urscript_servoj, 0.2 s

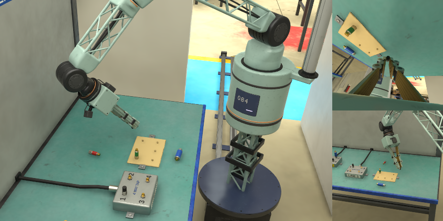R joints 19 60 77 1 85 -8, 705 -228 949, -62 24 -75, -24 -96 -11, 12. Torso joints 197. Base. Camera 1625 582 1771, -69 -49 -53, -60 80 5
servoj([0.3380, 1.0432, 1.3464, 0.0253, 1.4815, -0.1453])
rq_move(237)
set_torso([0.197])
set_base([0.000, 0.000, 0.0000])

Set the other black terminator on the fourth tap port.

servoj([0.3411, 1.0095, 1.3638, 0.0913, 1.4524, -0.3056])
rq_move(255)
set_base([0.000, 0.000, 0.0001])
